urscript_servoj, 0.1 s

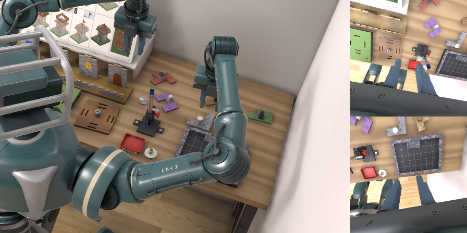R joints -22 128 43 96 -53 99 -164, 401 -328 242, 0 0 -100, 26 -97 0, 32. L joints 141 -8 -122 55 -29 96 -121, 445 -53 279, -1 0 -100, 15 -99 0, 30. Torso joints 256. Base. Camera -487 -577 1234, 61 24 -76, 47 -88 10
servoj([-0.3912, 2.2318, 0.7539, 1.6842, -0.9310, 1.7283, -2.8612]) # right
rq_move(181) # right
servoj([2.4575, -0.1374, -2.1234, 0.9559, -0.4988, 1.6756, -2.1108]) # left
rq_move(185) # left
set_torso([0.256])
set_base([0.000, 0.000, 0.0000])

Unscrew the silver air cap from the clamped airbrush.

servoj([-0.3935, 2.2239, 0.7497, 1.6923, -0.9399, 1.7212, -2.8672]) # right
rq_move(194) # right
servoj([2.4323, -0.2462, -2.0998, 0.8849, -0.4821, 1.6644, -2.0031]) # left
rq_move(196) # left
